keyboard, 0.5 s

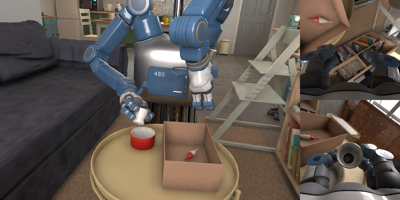R -20 318 699, 31 11 -94, -81 -50 -32, 28, tips 0 -28 115, 16 26 116, -15 20 117. L 181 219 643, 41 83 37, 26 -50 83, 56, tips 0 40 116, 15 -38 117, -15 -38 118. Camera 941, 2 36 93, 100 -5 0

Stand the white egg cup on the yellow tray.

R> k7 q2 j21 x15
